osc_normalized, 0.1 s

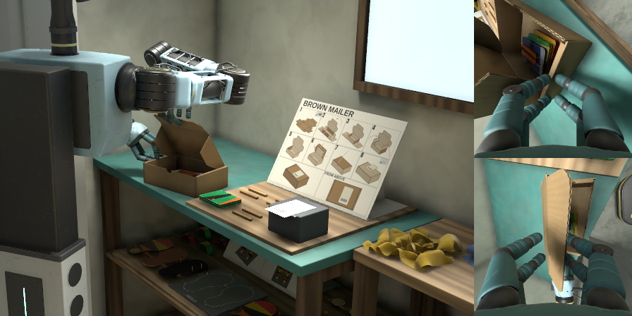R 531 -74 1080, 36 -11 -93, -88 28 -38, 27, tips 18 -23 130, 19 20 130, -19 20 130, -19 -20 130. L 596 43 922, 8 -70 -71, -9 70 -71, 4, tips 19 11 131, 19 -10 131, -19 -10 131, -19 10 131. Base. Camera -1336 -968 1561, 90 34 -28, 35 -93 2

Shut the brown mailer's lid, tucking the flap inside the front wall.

[0.014, -0.008, 0.012, -0.003, -0.006, 0.000, 0.61, 0.000, -0.021, 0.005, 0.000, 0.033, 0.009, 0.000, 0.035, 0.009, 0.000, -0.035, 0.009, 0.000, 0.000, 0.000, 0.000, 0.000, 0.000, 1.00, 0.000, 0.000, 0.000, 0.000, 0.000, 0.000, 0.000, 0.000, 0.000, 0.000, 0.000, 0.000, 0.000, 0.000, 0.000]
